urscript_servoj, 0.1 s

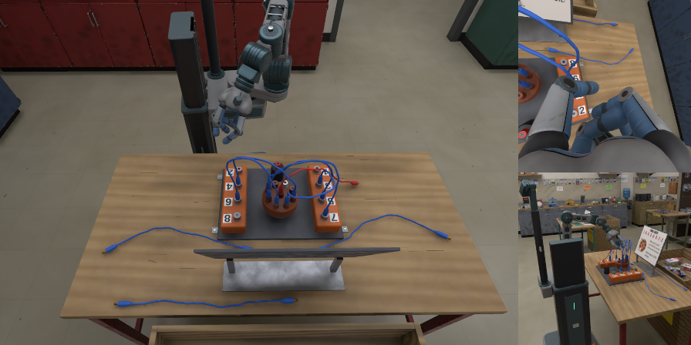R joints 31 76 -3 110 26 35 109, -45 -470 320, -50 -41 -76, -56 83 -8, 30, tips 0 -27 157, -15 0 130, 0 22 157, 23 0 97. Torso joints 570. Base. Camera -11 -1166 990, 8 62 -78, 99 -13 0
servoj([0.5366, 1.3317, -0.0527, 1.9135, 0.4471, 0.6160, 1.8938])
rq_move(207)
set_thumb([0.000, -0.027, 0.157])
set_index([-0.015, 0.000, 0.130])
set_middle([0.000, 0.022, 0.157])
set_ring([0.023, 0.000, 0.097])
set_torso([0.570])
set_base([0.000, 0.000, 0.0000])

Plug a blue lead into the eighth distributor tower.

servoj([0.5389, 1.3340, -0.0539, 1.9139, 0.4421, 0.6172, 1.8933])
set_index([-0.017, 0.000, 0.127])
set_middle([0.000, 0.023, 0.157])
set_ring([0.023, 0.000, 0.099])
set_base([-0.049, 0.001, -0.0264])
